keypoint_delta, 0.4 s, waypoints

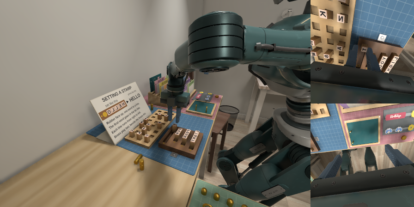R 274 155 791, 0 100 0, 38 0 92, 110. L 78 321 563, 0 100 0, 88 0 -47, 23. Base. Camera 387, 0 40 91, 100 1 0

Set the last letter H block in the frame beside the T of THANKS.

R500500500 L490495592504500498497500502 B500500500
